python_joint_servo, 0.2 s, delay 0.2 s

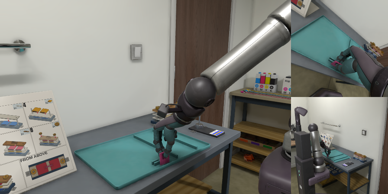R joints -83 17 -31 117 -41 37 92, 374 292 40, 0 0 -100, 99 -12 0, 0, tips 15 40 124, 24 54 125, 7 54 125, -10 40 62, -21 40 56. Torso joints 408. Base. Camera -50 785 355, 70 -68 -21, -70 -72 0
arm.servo_j([-1.443, 0.288, -0.536, 2.035, -0.723, 0.651, 1.610])
arm.gripper.move(0.000)
arm.move_thumb(0.015, 0.040, 0.124)
arm.move_index(0.024, 0.054, 0.125)
arm.move_middle(0.007, 0.054, 0.125)
arm.move_ring(-0.010, 0.040, 0.062)
arm.move_little(-0.021, 0.040, 0.056)
torso.move(0.408)
base.move(0.000, 0.000, 0.000)

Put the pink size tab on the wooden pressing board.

arm.servo_j([-1.442, 0.263, -0.532, 2.025, -0.715, 0.680, 1.588])
arm.move_thumb(0.017, 0.055, 0.118)
arm.move_index(0.022, 0.047, 0.122)
arm.move_middle(0.006, 0.047, 0.121)
arm.move_ring(-0.010, 0.041, 0.057)
arm.move_little(-0.021, 0.041, 0.053)
